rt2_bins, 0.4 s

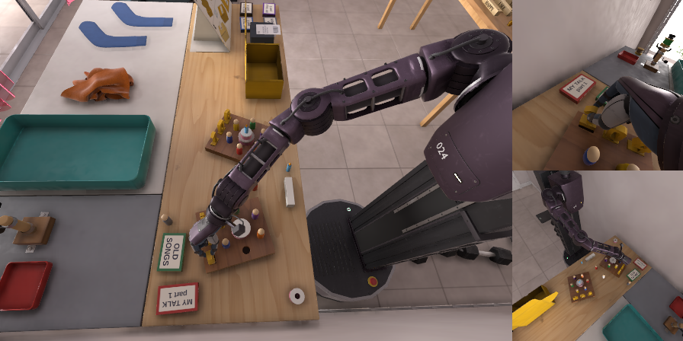R 639 54 91, -6 44 -90, 99 14 0, 2, tips 13 29 104, 13 48 105, 6 38 53, -9 35 47, -18 35 43. Camera 554 181 775, -10 -46 -88, -99 14 4

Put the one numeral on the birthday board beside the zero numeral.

0 128 128 123 127 130 123 255 128 128 128 128 128 128 128 128 128 128 128 128 128 128 128
